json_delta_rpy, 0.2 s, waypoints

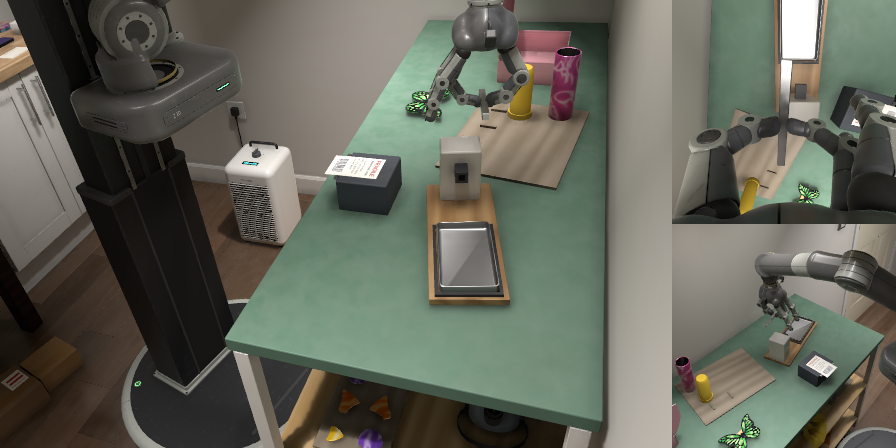R 624 296 232, 8 -14 -99, -90 -43 -2, 6, tips 0 -16 157, 30 95 176, 0 13 160, -30 95 176. Base. Camera 1007 -662 750, -50 62 -60, 82 56 -10

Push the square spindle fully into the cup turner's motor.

{"arm": {"position": {"x": 17.6, "y": -47.7, "z": -12.1}, "rotation": {"roll": -2.3, "pitch": -1.0, "yaw": 4.5}, "grip": 0.00, "thumb": {"thumb_x": 0.0, "thumb_y": 9.0, "thumb_z": -4.8}, "index": {"index_x": 0.0, "index_y": 0.1, "index_z": -0.1}, "middle": {"middle_x": 0.0, "middle_y": -13.5, "middle_z": -7.9}, "ring": {"ring_x": 0.0, "ring_y": 0.5, "ring_z": -0.7}}}
